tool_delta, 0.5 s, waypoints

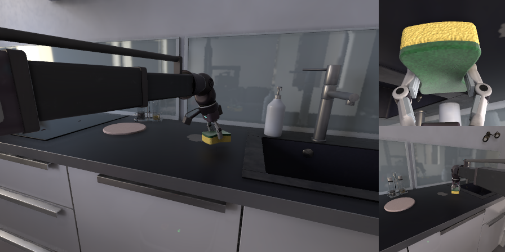R 104 205 660, 31 94 15, -43 0 90, 46. Camera 1174, 1 26 97, 100 -2 0

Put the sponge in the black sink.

R431409530499508499498
